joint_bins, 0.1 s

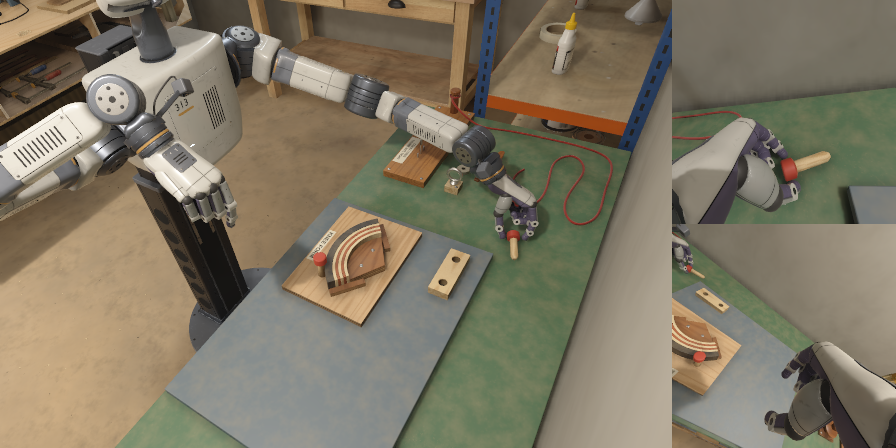R joints 137 70 -102 128 -89 86 -122, 433 -264 314, 0 0 -100, 100 0 0, 31, tips 15 15 124, 15 79 126, 7 44 74, -10 40 66, -21 39 60. L joints 68 19 -58 41 50 -47 49, 822 200 19, 15 -38 -91, -93 -36 0, 19, tips 15 -23 124, 15 -72 125, 6 -43 74, -10 -41 66, -22 -39 60. Torso joints 696. Base. Camera 950 -604 831, -44 56 -70, 84 54 -10

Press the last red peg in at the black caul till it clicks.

128 128 128 128 128 128 128 82 128 128 128 128 128 128 128 128 128 128 128 128 128 128 128 128 128 128 127 128 128 127 38 128 127 128 128 129 128 128 128 128 128 128 128 128 128 128 128 128 128 128
